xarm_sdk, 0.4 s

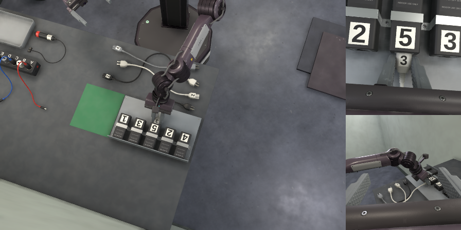R 435 -195 1150, 57 82 -7, 81 -58 -6, 110. L 739 51 856, 49 -9 -87, -18 -98 0, 24. Camera 1061 205 2158, -26 -7 -96, -13 99 -3
right.set_servo_cartesian([434.5, -194.5, 1149.7, -140.9, -84.9, 15.7])
right.set_gripper_position(850)
left.set_servo_cartesian([738.8, 51.3, 855.6, -180.0, -29.9, -10.4])
left.set_gripper_position(185)

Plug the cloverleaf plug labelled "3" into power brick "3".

right.set_servo_cartesian([435.6, -194.8, 1149.3, -141.7, -84.9, 16.5])
left.set_servo_cartesian([731.7, 52.1, 854.8, -180.0, -30.0, -10.4])
left.set_gripper_position(0)
